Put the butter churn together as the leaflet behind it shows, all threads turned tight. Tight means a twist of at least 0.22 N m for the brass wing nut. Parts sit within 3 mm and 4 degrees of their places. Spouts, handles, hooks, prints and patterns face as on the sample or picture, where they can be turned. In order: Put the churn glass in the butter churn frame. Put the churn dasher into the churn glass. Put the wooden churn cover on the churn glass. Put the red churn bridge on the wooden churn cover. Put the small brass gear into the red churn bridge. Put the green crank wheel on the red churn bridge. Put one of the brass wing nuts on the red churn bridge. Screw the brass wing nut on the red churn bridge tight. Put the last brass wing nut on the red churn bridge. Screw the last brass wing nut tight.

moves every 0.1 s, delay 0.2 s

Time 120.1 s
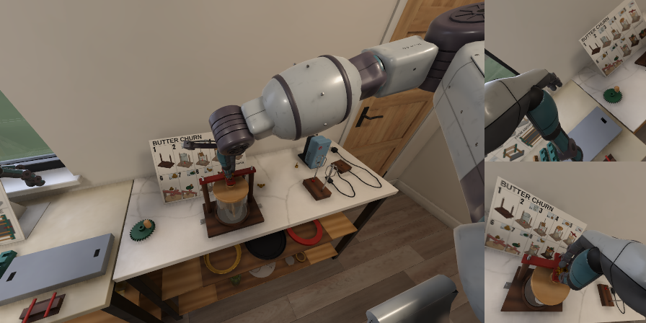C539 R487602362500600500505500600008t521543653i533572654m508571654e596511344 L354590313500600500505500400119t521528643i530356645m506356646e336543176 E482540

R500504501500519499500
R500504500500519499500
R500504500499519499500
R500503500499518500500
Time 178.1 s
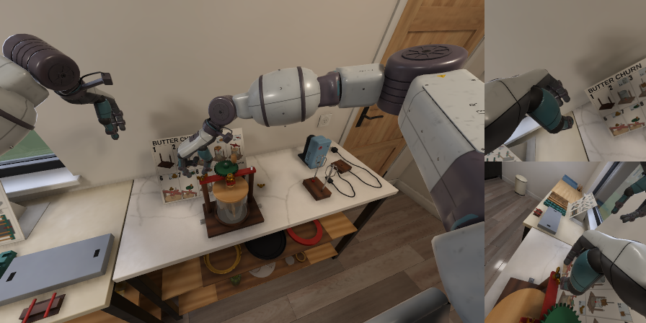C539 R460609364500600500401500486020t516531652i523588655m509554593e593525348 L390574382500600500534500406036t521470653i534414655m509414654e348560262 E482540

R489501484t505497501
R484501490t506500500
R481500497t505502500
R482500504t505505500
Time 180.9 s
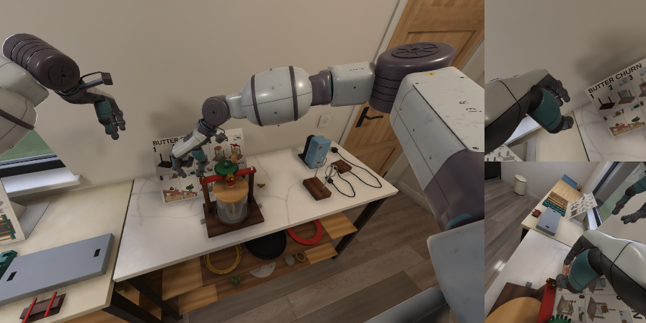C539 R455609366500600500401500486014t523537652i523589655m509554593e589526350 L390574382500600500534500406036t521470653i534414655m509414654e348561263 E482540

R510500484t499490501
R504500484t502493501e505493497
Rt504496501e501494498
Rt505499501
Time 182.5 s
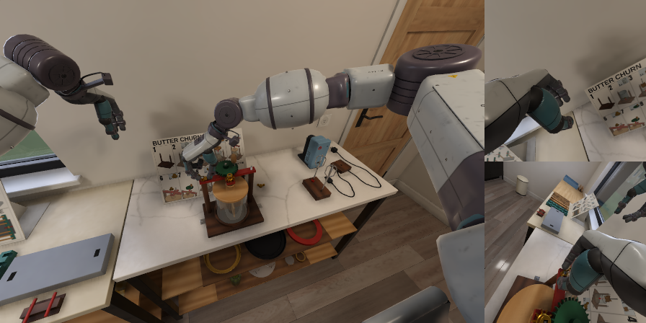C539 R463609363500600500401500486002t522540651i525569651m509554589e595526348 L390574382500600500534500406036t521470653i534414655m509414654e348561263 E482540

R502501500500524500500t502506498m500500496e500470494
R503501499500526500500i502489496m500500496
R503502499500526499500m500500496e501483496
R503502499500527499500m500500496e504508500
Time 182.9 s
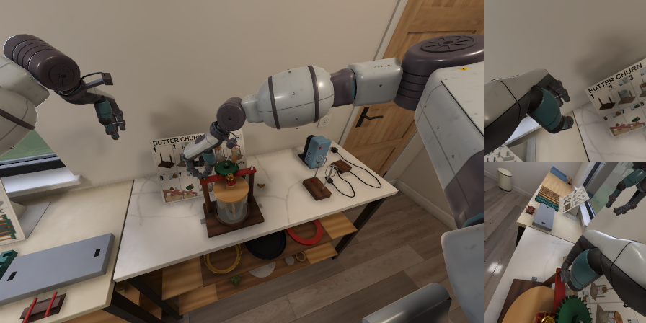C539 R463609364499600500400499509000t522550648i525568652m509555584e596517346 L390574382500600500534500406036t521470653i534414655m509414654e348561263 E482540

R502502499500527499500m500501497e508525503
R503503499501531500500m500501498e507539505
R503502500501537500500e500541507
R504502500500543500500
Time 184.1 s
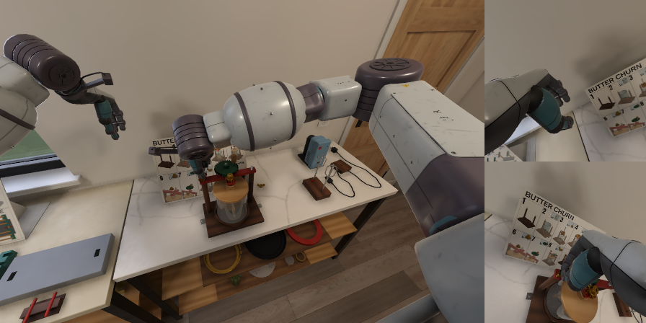C539 R463609364499600500511501599000t520551648i526566651m509556579e571531355 L390574382500600500534500406036t521470653i534414655m509414654e348560263 E482540

R504503497500528498500t504507499i501486495e466483501
R504502496500528498500e466473498
R504503496500528498500e466470497
R504503495500529498500t506508499i502489496e467470495
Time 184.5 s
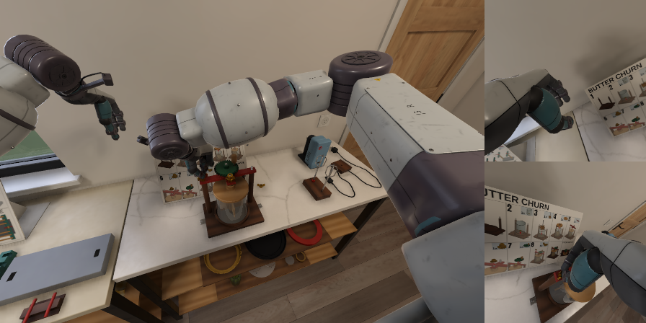C539 R463609364499600500551501586000t517551648i526564651m509556579e559525355 L390574382500600500534500406036t521470653i534414655m509414654e348560262 E482540

R504503494500529499500t506504500i501494497e468471494
R504504494500523499500t507501501i500497499e475477494
Rt508498502i499502501e486489497
R504504495499504499500t508496503i498505502
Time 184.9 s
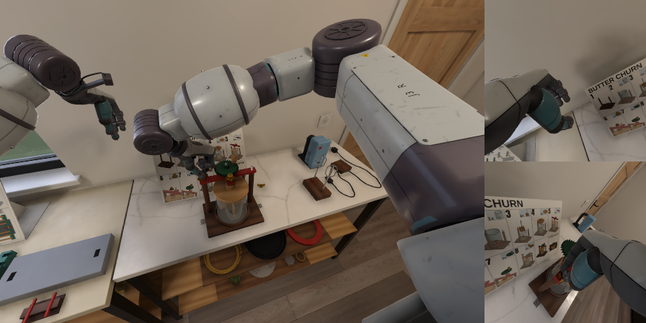C539 R463608364499600500580501561000t514551648i527562651m509556579e547513353 L390574382500600500534500406036t521470653i534414655m509414654e348561262 E482540

Rt508494503i498507502
Rt508492504i498508503m500500501
R503504494500494499500t507492503i498509503m500500502
R503503495500482499500t506489504i497513504m500499506
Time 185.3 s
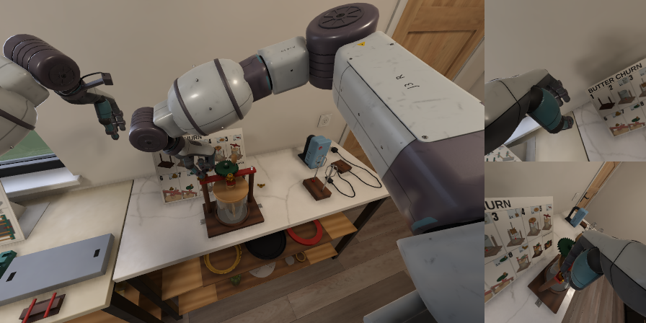C539 R464608364499600500583501556000t513551649i527562651m509556579e546512353 L390574382500600500534500406036t521470653i534414655m509414654e348561262 E482540

R504503495500480499500t506486504i497517504m500498509
R504503495500488499500t506485504i497517504m500500508
Rt507483505i496520504m500500508
Rt507480506i495523505
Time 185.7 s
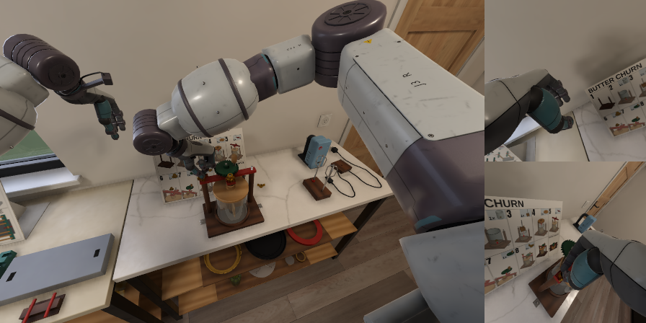C539 R463608364499600501570500572000t516551649i527563651m509554587e550511352 L390574382500600500534500406036t521470653i534414655m509414654e348560262 E482540

Rt509477506i495526505
R504498496t511476506i494527506
R504488496t512474506i493529506e503491497
R503486496t512475505i493527505e503490497
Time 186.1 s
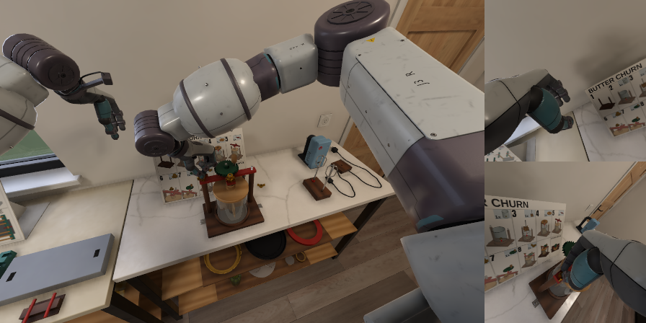C539 R464608364500600501568499573000t516549650i526566651m509554593e550510352 L390574382500600500534500406036t521470653i534414655m509414654e348560262 E482540

Rt507483502i499499500e501493498
Rt497505499i502487498
Rt494513498i502486498
Rt494513498i501492499
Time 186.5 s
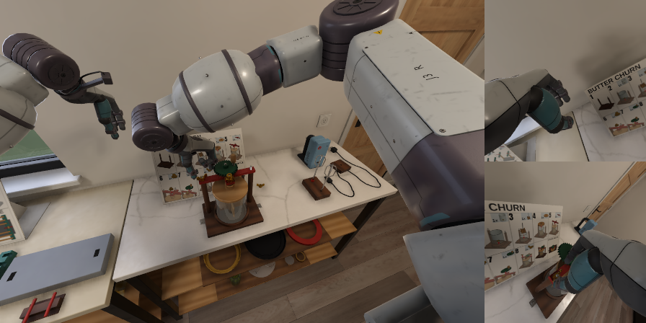C539 R464604363500600500569500573029t529523655i522590657m509554593e550508352 L390574382500600500534500406036t521470653i534414655m509414654e348561263 E482540

Rt497508499
R501500499
R501500499i500499500
hold
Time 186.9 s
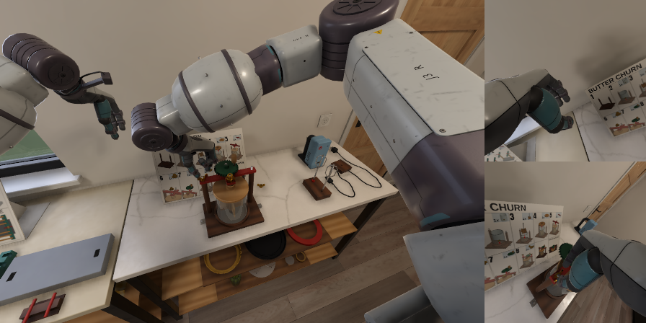C539 R464603363500600500569500573010t522537653i523579655m509554593e550507352 L390574382500600500534500406036t521470653i534414655m509414654e348560262 E482540

R500501500
hold
hold
R500500500500480500500
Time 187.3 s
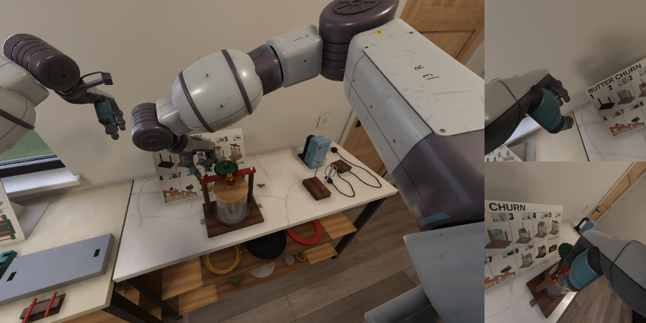C539 R464604363500600500569500573009t522538653i523579655m509554593e551507352 L390574382500600500534500406036t521470653i534414655m509414654e348560263 E482540

R500501500500459500500e534493497
R502500499500448500500
R502500499500451501500e550496494
R500503500500468501500
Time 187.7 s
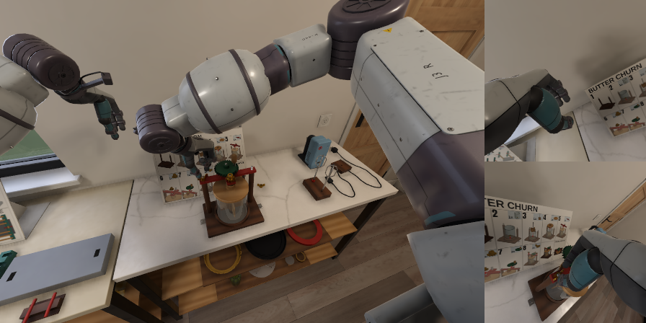C539 R464604363501600500539500592009t522538653i523578655m509554593e561506351 L390574382500600500534500406036t521470653i534414655m509414654e348560262 E482540

R498507501500486501500
R495512501
R495513501
R497512500
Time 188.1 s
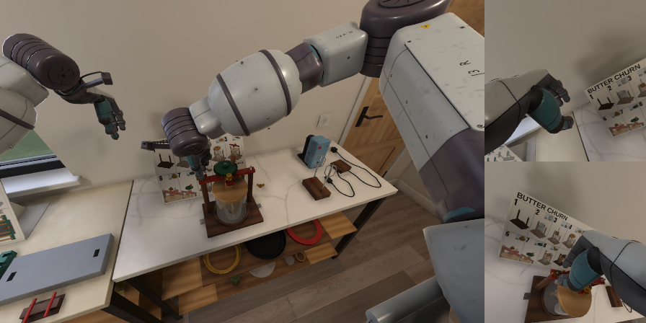C539 R464605363500600500502500600008t522538653i523578655m509554593e568507350 L390574382500600500534500406036t521470653i534414655m509414654e347561263 E482540

R500508500
hold
hold
hold
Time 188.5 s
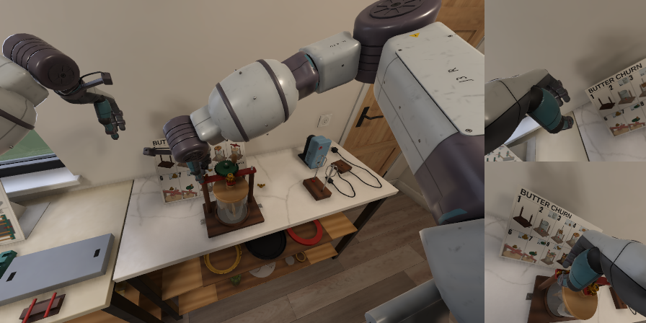C539 R463609363500600500503500600008t522538653i523578655m509554593e568509351 L390574382500600500534500406036t521470653i534414655m509414654e348560262 E482540

R500501500
R500501500
hold
R500500500500505500500t499501500i500498500
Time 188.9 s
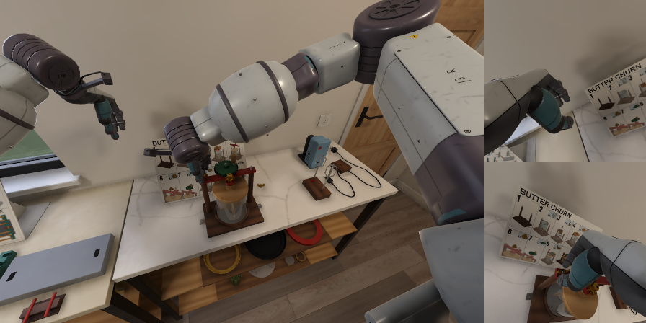C539 R463609363500600500503500600008t522538653i523578655m509554593e568509351 L390574382500600500534500406036t521470653i534414655m509414654e348560263 E482540

R500500500500515500500t500505499i501494499m500500499e483497501
R500500499500522500500t500501500i500498500m499500500
R499500499500524500500t500501500
R499501500500525499500m500500501
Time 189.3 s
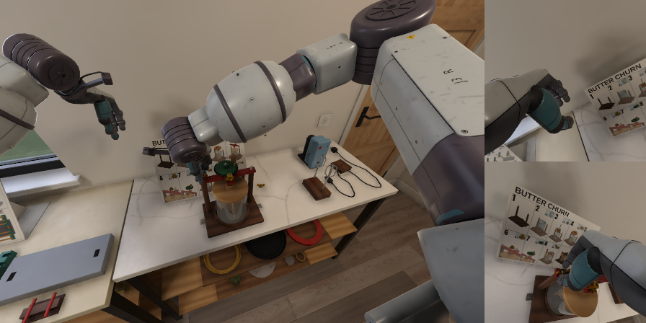C539 R463610363500600500515500599004t522540653i524575655m509554592e562509352 L390574382500600500534500406036t521470653i534414655m509414654e348560263 E482540

R500501500500525499500e475504503
R501500500500525499500
R501500500500525500500
R501500499500525500500e481506501
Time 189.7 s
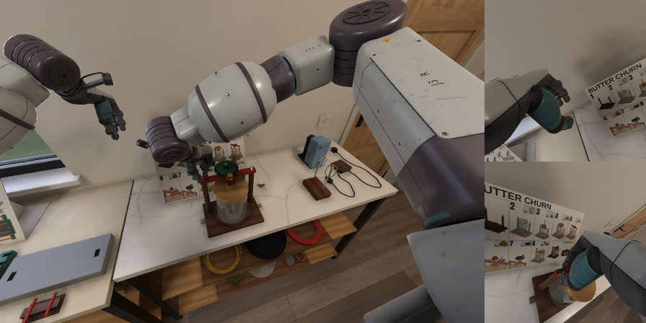C539 R463609363500600500548500588006t520539653i524576655m508554593e554511353 L390574382500600500534500406036t521470653i534414655m509414654e348561263 E482540

R501500499500525499500t504502500
R501500498499520499500t507503500i499500499
R502501498499511499500t510504500
R502500498t511504500
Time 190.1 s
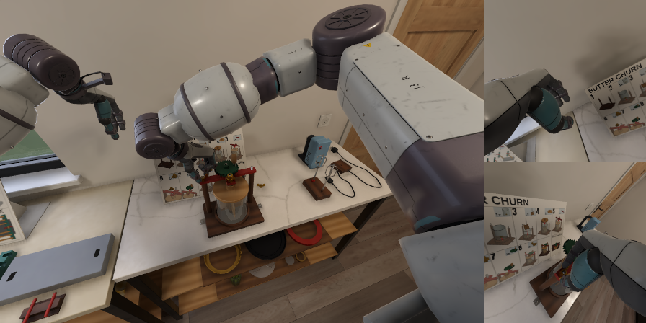C539 R463610363500600501574500567007t514538653i525576655m509554593e547514353 L390574382500600500534500406036t521470653i534414655m509414654e348560262 E482540

Rt513504500i498500500
Rt514505500
R502500498500495500500t515501500i497503500
R502499499500483500500t515500499i496504499e512493499
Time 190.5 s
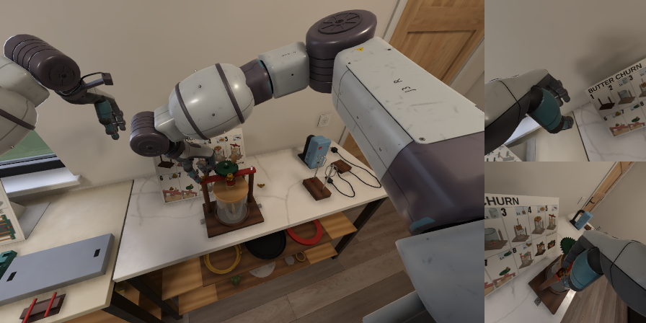C539 R463610363500600500577500563007t515538653i525577655m509554593e547514353 L390574382500600500534500406036t521470653i534414655m509414654e348561262 E482540

R502499499500480500500t515500499
R502499499500488500500t514500500i497504500
Rt512500500
R500498500500500500500t503501500i499502500m500500499
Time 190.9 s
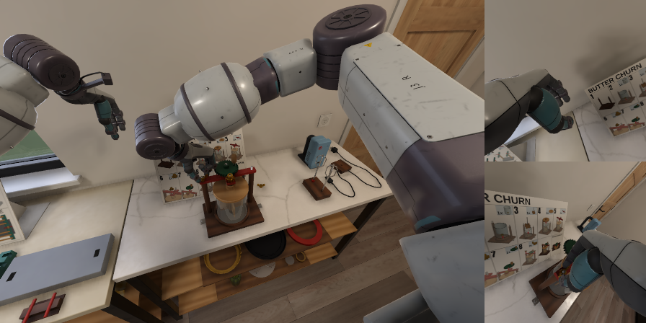C539 R463610363500600500563500578008t522538652i524578654m509554593e551512353 L390574382500600500534500406036t521470653i534414655m509414654e348560262 E482540

Rt500505499i500497499m500500497
R500496500t500509498i501493498m500499496
R501492500t501509498i501492498m500500496
R501485498m500500496
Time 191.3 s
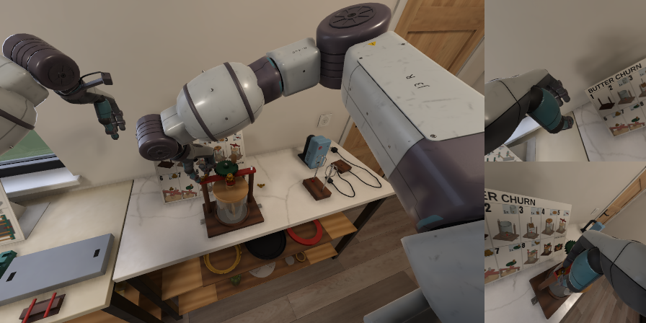C539 R463609363500600500562500579008t521538653i523578654m509555591e551512353 L390574382500600500534500406036t521470653i534414655m509414654e348560262 E482540

R502478494i500495499m500500496
R504473488t502501500i500498500m500500496e505482494
R506471483t500491502i499507502m500501504e506480493
R506472481m500502505e506481493
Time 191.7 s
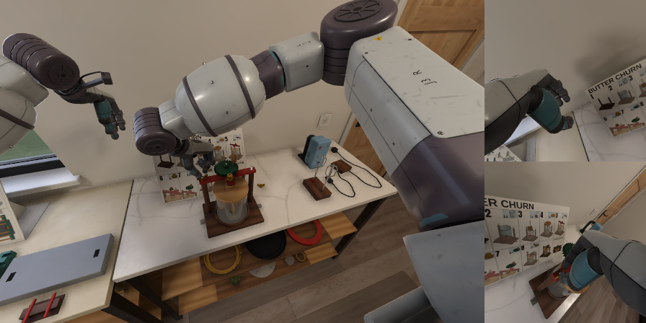C539 R464603362500600500562500578000t522546651i524572653m509554586e553508351 L390574382500600500534500406036t521470653i534414655m509414654e348560262 E482540

R506477481t499493502e504481493
R506484483m500500502e501477491
R504490487e498478491
R503495491m500499501e498484493
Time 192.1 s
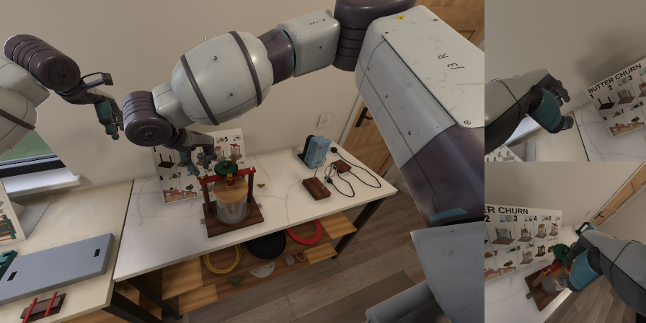C539 R466592354500600500562500578011t521537653i523579655m509556590e555499349 L390574382500600500534500406036t521470653i534414655m509414654e348561263 E482540

R501499495m500499501
Rm500499502
hold
hold
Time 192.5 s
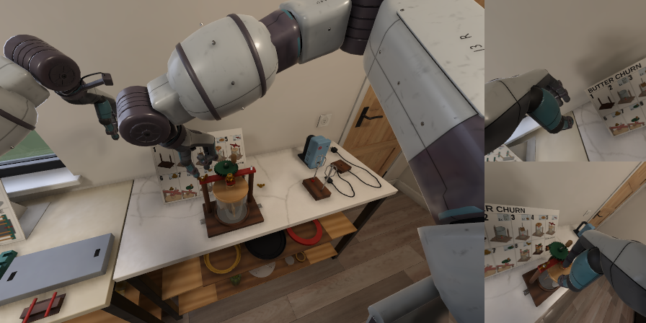C539 R467591351500600500562500578011t521536654i523580655m509555592e555495347 L390574382500600500534500406036t521470653i534414655m509414654e348561263 E482540

hold
hold
R499499500
hold
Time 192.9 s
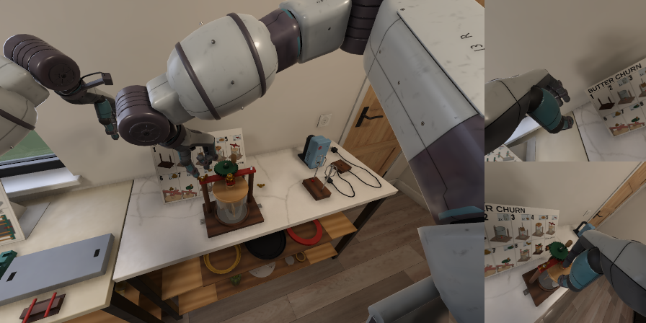C539 R467591351500600500562500578010t521536654i523580655m509554593e555495347 L390574382500600500534500406036t521470653i534414655m509414654e348561263 E482540

hold
hold
B500499500
B500496500
B500492500
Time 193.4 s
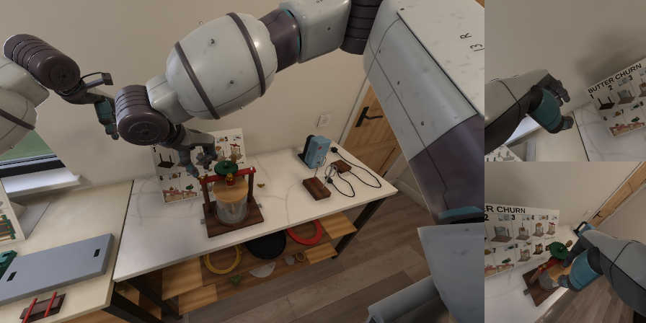C539 R467591351500600500562500578010t521536654i523580655m509554593e555495347 L390574382500600500534500406036t521470653i534414655m509414654e348561263 E482540

B500488500
B500484500
B499480500
B499476500
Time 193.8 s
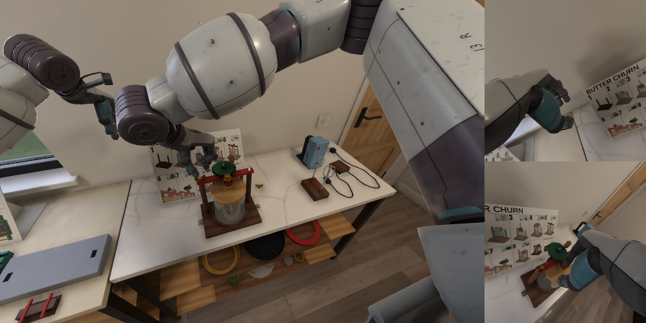C539 R467590351500600500562500578010t521536654i523580655m509554593e555495347 L390574382500600500534500406036t521470653i534414655m509414654e348561263 E482540

B499472501
B500469501
B500467501
B499465500
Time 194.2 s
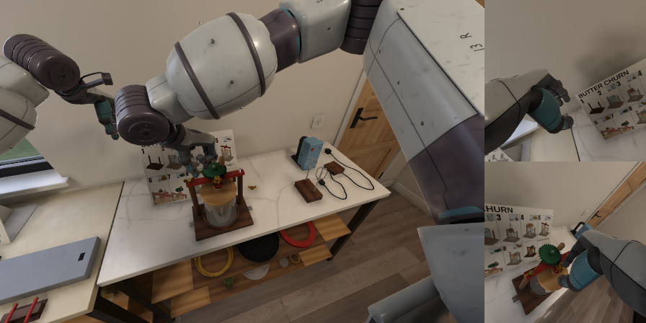C539 R467590351500600500562500578010t521536654i523580655m509554593e555495347 L390574382500600500534500406036t521470653i534414655m509414654e348561263 E482540

B499462500
B499460500
B499460501
B499459501
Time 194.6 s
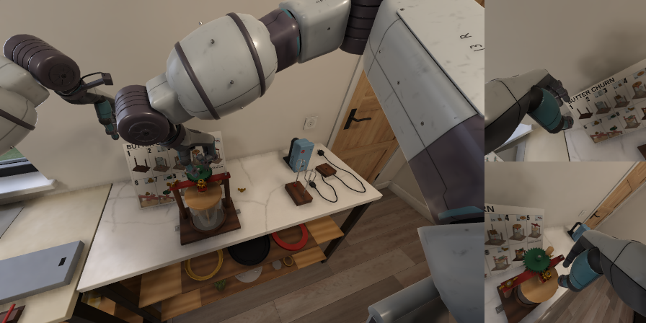C539 R467590351500600500562500578010t521536654i523580655m509554593e555495347 L390574382500600500534500406036t521470653i534414655m509414654e348561263 E482540

B499459500
B500459500
B500460500
B499461501
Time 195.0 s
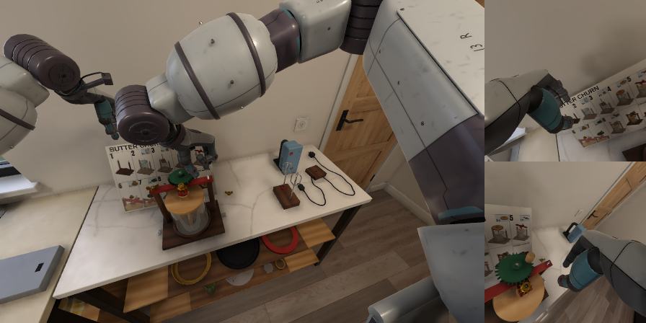C539 R467591351500600500562500578010t521536654i523580655m509554593e554495347 L390574382500600500534500406036t521470653i534414655m509414654e348561263 E482540

B499463500
B499465500
B500467500
B499470501
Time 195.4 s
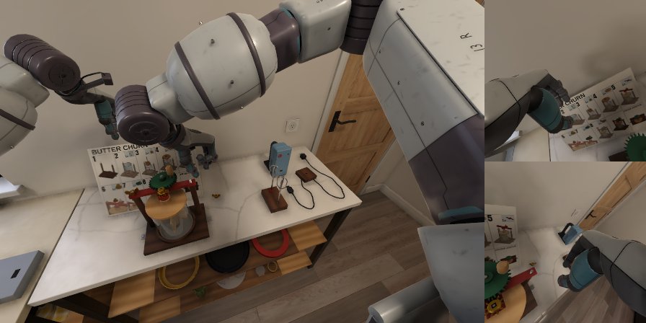C539 R467590351500600500562500578010t521536654i523580655m509554593e554495347 L390574382500600500534500406036t521470653i534414655m509414654e348560263 E482540

B499473501
B499477500
B500480500
B500484500
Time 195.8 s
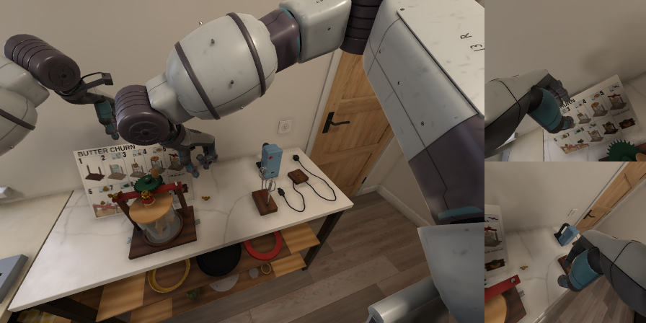C539 R467591351500600500562500578010t521536654i523580655m509554593e554495347 L390574382500600500534500406036t521470653i534414655m509414654e348561262 E482540

B500488500
B500493500
hold
hold
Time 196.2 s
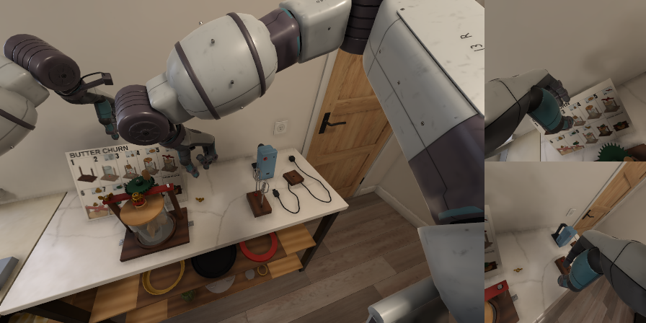C539 R467591351500600500562500578010t521536654i523580655m509554593e554495347 L390574382500600500534500406036t521470653i534414655m509414654e347561262 E482540

hold
hold
hold
hold
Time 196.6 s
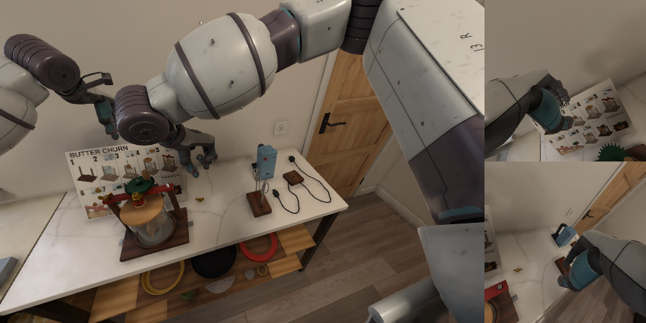C539 R467590351500600500562500578010t521536654i523580655m509554593e555495347 L390574382500600500534500406036t521470653i534414655m509414654e348561263 E482540

hold
hold
R499500500
hold
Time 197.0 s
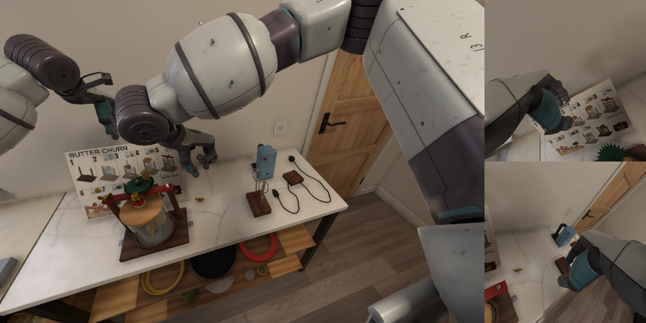C539 R467590351500600500562500578010t521536654i523580655m509554593e554495347 L390574382500600500534500406036t521470653i534414655m509414654e348561263 E482540

hold
E508500
E531501
E560503
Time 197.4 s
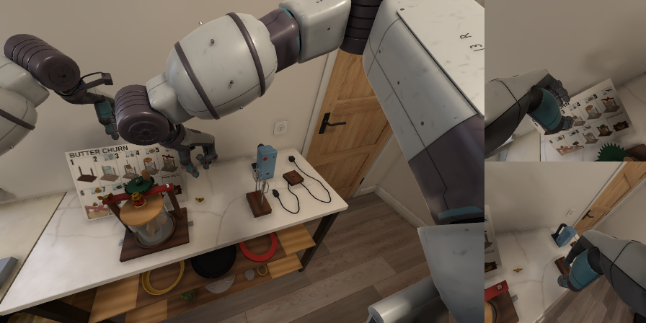C539 R467591351500600500562500578010t521536654i523580655m509554593e555495347 L390574382500600500534500406036t521470653i534414655m509414654e348561263 E482540

E580504
E579504
E555503
hold
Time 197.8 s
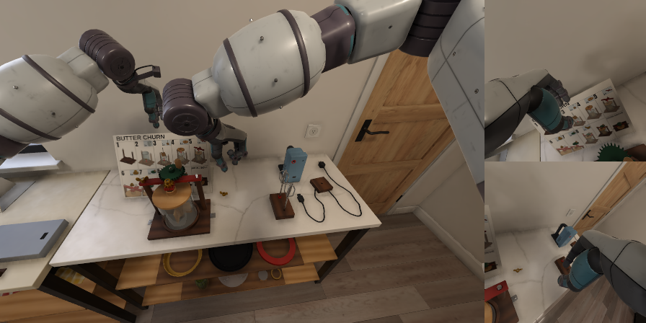C540 R500590356500600500581500559010t521536654i523580655m509554593e584495328 L434574406500600500508500400036t521470653i534414655m509414654e362560302 E498540

hold
hold
hold
hold
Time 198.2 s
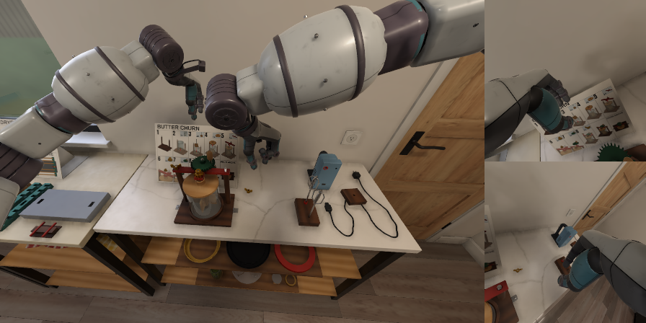C540 R513590355500600500586500550010t521536654i523580655m509554593e593495319 L453573412500600500498500400036t521470653i534414655m509414654e370560316 E504541

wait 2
Lt500505501i499494501m499505497
Lt500518503i496479503m498520484
Lt500530502i494471502m498528464
Lt501533499i493470498m500523453
Lt501526496i493477495m501510459
Li494487496m501503481
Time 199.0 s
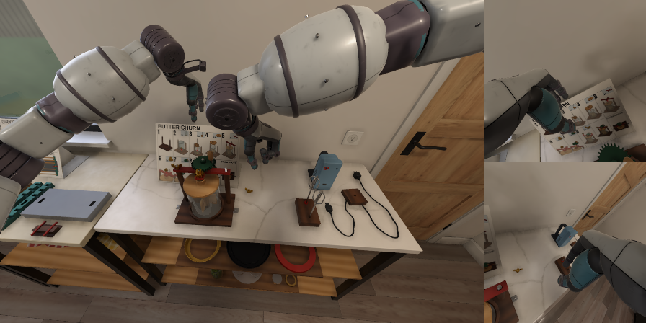C540 R513590355500600500586500550010t521536654i523580655m509554593e593495319 L453574412500600500498500400060t521494656i529388658m507439626e370560316 E504541

Lm501502492
Lm500501495
R501500500 Lt500495501i500501500
R505500499500499500500 L501501500500502500500t500491501i500505501
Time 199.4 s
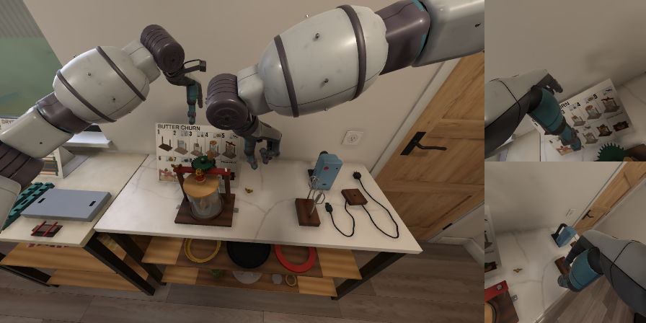C540 R513590355500600500586500550010t521536654i523580655m509554593e593495319 L453573412500600500498500400084t522513652i522371653m509446596e370560316 E504541

R512500498500498500500 L502502499500504500500t500489501i500508502
R523500497500496500500 L504504498500507500500t500489500i500509501
R533499496500494500500 L506506497500510500500t499490500i499510501
R544499494500492500500e547499474 L509508496501513500500t499490500i499510500
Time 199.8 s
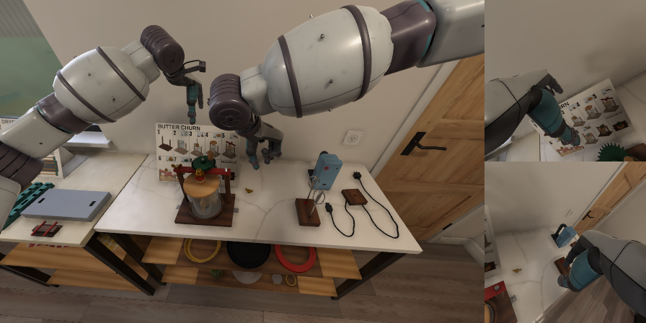C540 R516590354500600500585500552010t521536654i523580655m509554593e599495317 L453574411500600500494500400071t522503653i522377654m508446593e370561315 E504541

R550500493500491500500e553501468 L511510495501516500500t500490500i500510500
R547500493500491500500e550503467 L511512495500519500500t500489500i500510500
R539499494500493500500e542504470 L511512495500520499500t500489500i500510500
R527500496500495500500 L511512496500521499500t500490500i500511500
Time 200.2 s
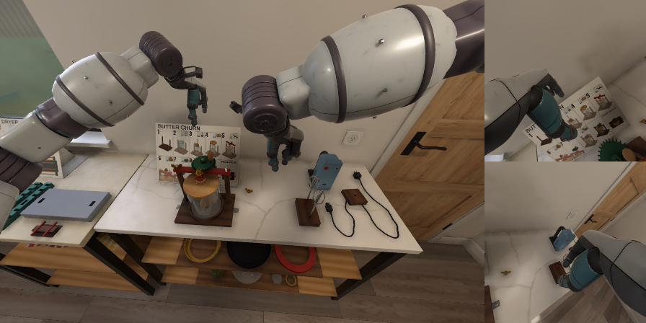C540 R534590352500600500579500562010t521536654i523580655m509554593e618496305 L457578410500600501474501403051t521490653i521391655m508446593e369563314 E504541

R517500498500497500500 L510514496500521499500t500491500i500511500
R507500500 L511513496500521499500t500492500i501511500
L511512496500520499500t500491500i501511500
L511512495500520499500t500491500i501511500
